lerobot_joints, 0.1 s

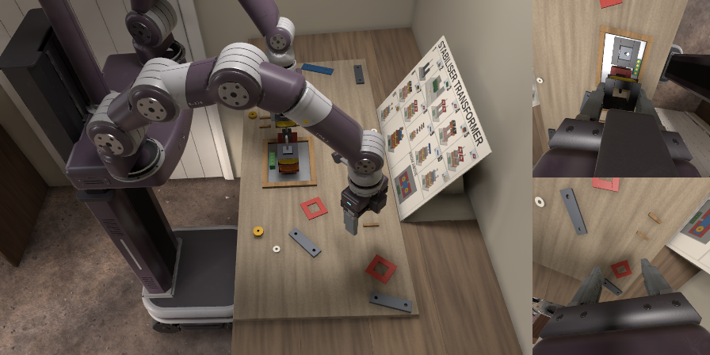R joints 11 50 11 71 1 44 36, 564 -286 150, 5 0 -100, 74 68 4, 68. L joints -20 12 41 95 16 31 -82, 394 31 179, 0 -15 -99, -100 -1 0, 56. Torso joints 821. Base. Camera 428 -837 1007, -8 62 -78, 100 1 -9
{"right_j1.pos": 11.0, "right_j2.pos": 49.9, "right_j3.pos": 11.5, "right_j4.pos": 71.1, "right_j5.pos": 0.6, "right_j6.pos": 44.5, "right_j7.pos": 36.0, "right_grip.pos": 72, "left_j1.pos": -20.5, "left_j2.pos": 11.7, "left_j3.pos": 40.6, "left_j4.pos": 94.7, "left_j5.pos": 15.6, "left_j6.pos": 30.9, "left_j7.pos": -82.3, "left_grip.pos": 59, "t1.pos": 820.6, "forward.pos": 0.0, "left.pos": 0.0, "turn_left.pos": 0.0}

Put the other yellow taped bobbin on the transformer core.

{"right_j1.pos": 13.3, "right_j2.pos": 58.6, "right_j3.pos": 9.2, "right_j4.pos": 62.2, "right_j5.pos": -2.3, "right_j6.pos": 45.2, "right_j7.pos": 28.7, "right_grip.pos": 72, "left_j1.pos": -20.5, "left_j2.pos": 14.3, "left_j3.pos": 42.7, "left_j4.pos": 93.6, "left_j5.pos": 17.6, "left_j6.pos": 27.3, "left_j7.pos": -84.4, "left_grip.pos": 48, "t1.pos": 820.8, "forward.pos": 0.1, "left.pos": 0.0, "turn_left.pos": 0.0}
